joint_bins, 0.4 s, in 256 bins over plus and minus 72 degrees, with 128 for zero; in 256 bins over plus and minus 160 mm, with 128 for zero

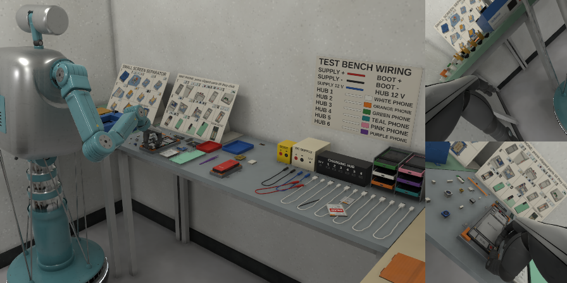R joints -9 40 -2 130 22 -71 28, 389 -310 815, 0 0 -100, 100 0 0, 5, tips 18 33 106, 18 61 108, 6 44 67. L joints -66 -9 23 129 60 -29 -56, 80 305 720, 0 0 -100, -100 -1 0, 96, tips 15 12 123, 21 -106 124, 4 -106 125. Torso joints 295. Base. Camera -777 -1741 1543, 69 63 -36, 67 -74 -1

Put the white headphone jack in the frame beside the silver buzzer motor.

128 129 130 132 130 124 129 11 128 128 128 128 128 128 128 128 131 128 128 128 128 128 128 128 255 128 128 128 128 128 128 128 128 128 128 128 128 128
